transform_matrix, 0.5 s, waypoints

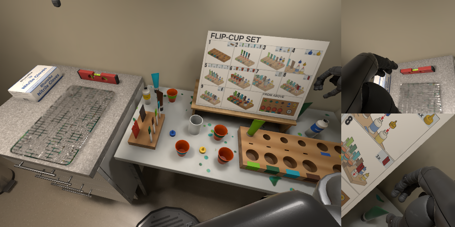R 327 -718 208, 2 1 -100, 97 -24 2, 28, tips 15 26 124, 24 68 126, 6 68 125, -10 40 66, -21 39 60. L 582 92 513, 0 0 -100, -100 0 0, 96, tips 15 12 123, 21 -106 124, 4 -106 125, -13 -107 122, -28 -104 102. Base. Head -17 50. Camera 69 -26 618, 61 -19 -77, -29 -96 0
right matrix: 0.243 0.970 0.021 0.327 0.970 -0.243 0.008 -0.718 0.013 0.018 -1.000 0.208; gripper: 0.028; thumb: 0.015 0.026 0.124; index: 0.024 0.068 0.126; middle: 0.006 0.068 0.125; ring: -0.010 0.040 0.066; little: -0.021 0.039 0.060
left matrix: 0.001 -1.000 0.000 0.582 -1.000 -0.001 0.000 0.092 0.000 0.000 -1.000 0.513; gripper: 0.096; thumb: 0.015 0.012 0.123; index: 0.021 -0.106 0.124; middle: 0.004 -0.106 0.125; ring: -0.013 -0.107 0.122; little: -0.028 -0.104 0.102
base: 0.000 0.000 0.000
head: -0.298 0.872

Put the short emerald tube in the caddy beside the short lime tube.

right matrix: 0.235 0.972 0.023 0.340 0.972 -0.235 -0.003 -0.731 0.003 0.023 -1.000 0.160; thumb: 0.015 0.025 0.124; ring: -0.010 0.040 0.065; little: -0.022 0.039 0.059
left matrix: 0.000 -1.000 -0.002 0.582 -1.000 0.000 0.001 0.091 -0.001 0.002 -1.000 0.513
head: -0.297 0.870
